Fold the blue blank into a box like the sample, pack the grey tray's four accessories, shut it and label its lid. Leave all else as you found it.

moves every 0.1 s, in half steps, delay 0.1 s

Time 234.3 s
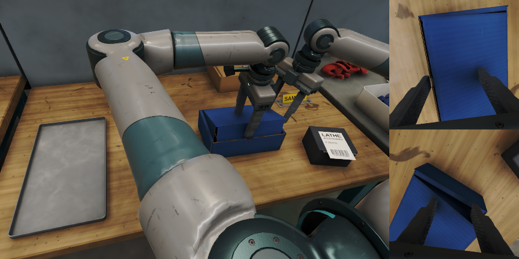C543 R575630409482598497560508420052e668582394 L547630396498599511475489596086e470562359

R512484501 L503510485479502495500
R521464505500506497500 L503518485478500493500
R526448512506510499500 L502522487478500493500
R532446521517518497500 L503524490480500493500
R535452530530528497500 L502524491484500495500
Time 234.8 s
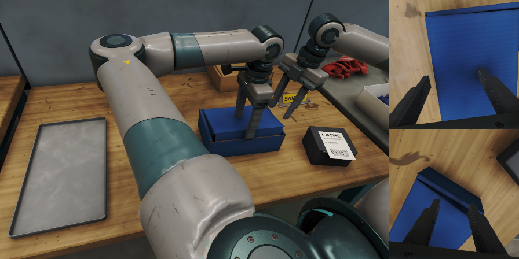C543 R580623411484599502555511417051e671578393 L548633395501600497475503597086e470565360

R531466535538536498500 L502522494
R527476537543538499500 L502518494
R523486537544540500500 L501512496496500499500
R521490535546538502500 L501502496
R518494533546538504500 L496474495498500496500
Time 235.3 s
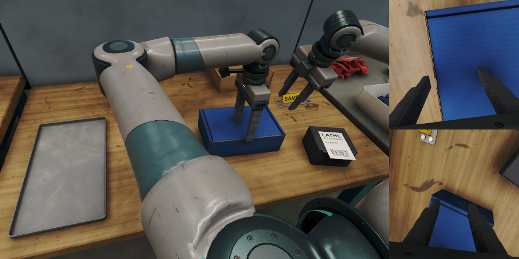C543 R585620418488595530535532412051e675575392 L548635395502600494475506597086e471567360

R516496532545534506500 L488446496501500488500
R514500528541530505500e498514499 L462426502509498467500e414510444
R511500525537528507500e496518499 L430422508519498444500e360546397
R509500522532524506500 L403432511524496423500
R506500519531522508500 L386446513531496411500
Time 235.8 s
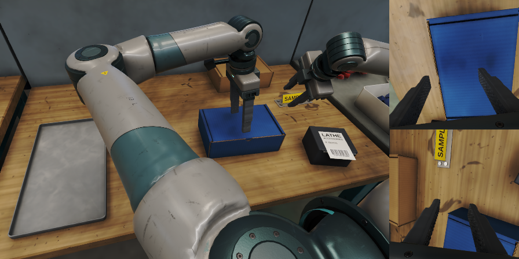C543 R588620424493583556515556419051e675578392 L540624395525597500476506597086e454570348

R507500518527520507500 L388456514531496411500
R508500516524518508500 L395464515530496418500
R509500514520514507500 L413470513526496435500
R509500512516510505500 L429476512521496448500
R506500509512508504500 L452484507515496466500
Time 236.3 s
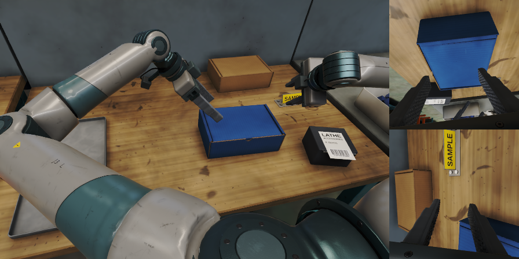C543 R589620427497573569504569428051e675581392 L521617398569571516477501597086e430586317

R504500505506504502500
L490494500
hold
hold
R502498497
hold
